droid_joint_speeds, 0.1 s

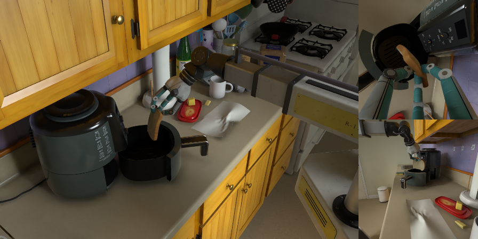R joints -39 87 90 37 -68 -4, 514 552 232, -6 66 -74, 82 46 34, 9, tips 0 -13 147, 12 7 147, -10 6 147. Torso joints 849. Camera -451 610 881, 81 -11 -58, -14 -99 0

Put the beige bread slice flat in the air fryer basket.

[-0.23, -0.003, -0.003, -0.21, 0.25, 0.45, 0.94, 0.000, 0.000, 0.000, 0.000, 0.000, 0.000, 0.000, 0.000, 0.000, 0.000]
